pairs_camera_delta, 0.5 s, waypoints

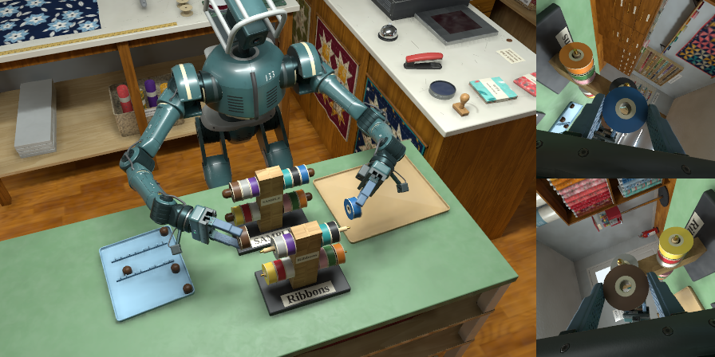R -78 150 1236, 93 33 -17, -5 55 83, 57. L 235 72 1292, -54 74 -40, 11 -41 -91, 56. Base. Camera 1219, -1 -69 -73

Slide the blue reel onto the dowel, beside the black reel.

R: position x=+24 y=+35 z=-31 rotation rx=-0.6 ry=-0.1 rz=+1.2 grip=-8 | L: position x=+6 y=+42 z=-20 rotation rx=+0.2 ry=+0.5 rz=-0.5 grip=-6 | base forward=+0 left=+0 turn_left=+0.0
